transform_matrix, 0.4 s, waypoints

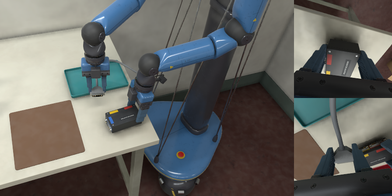R 503 23 101, 5 13 -99, -92 40 0, 40. L 408 147 46, 17 -2 -99, 11 99 0, 70. Camera 805 742 915, -40 -54 -74, -85 52 8
right matrix: -0.398 -0.916 0.050 0.503 -0.907 0.401 0.126 0.023 -0.136 0.005 -0.991 0.101; gripper: 0.040
left matrix: -0.980 0.108 0.169 0.408 0.106 0.994 -0.022 0.147 -0.170 -0.004 -0.985 0.046; gripper: 0.070

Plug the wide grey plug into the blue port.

right matrix: -0.203 -0.979 0.022 0.501 -0.968 0.204 0.145 0.018 -0.146 0.009 -0.989 0.101; gripper: 0.026
left matrix: -0.906 0.389 0.166 0.415 0.383 0.921 -0.067 0.153 -0.179 0.003 -0.984 0.048; gripper: 0.055
